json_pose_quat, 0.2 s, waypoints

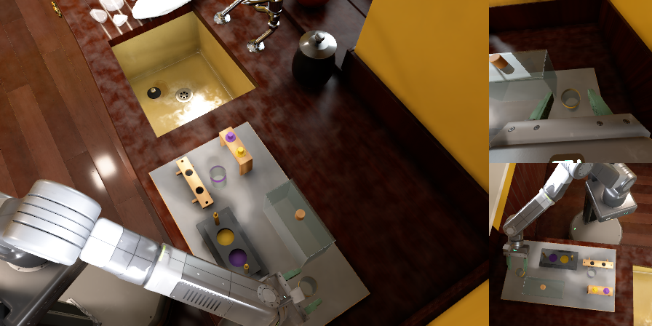R 348 -660 121, 69 -30 -66, -40 -92 0, 67. Camera 170 -614 1031, 35 25 -90, 57 -82 0
{"arm": {"position": [0.348, -0.660, 0.121], "rotation": [0.085, 0.891, -0.187, 0.406], "gripper": 0.067}}

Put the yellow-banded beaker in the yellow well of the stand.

{"arm": {"position": [0.357, -0.662, 0.092]}}
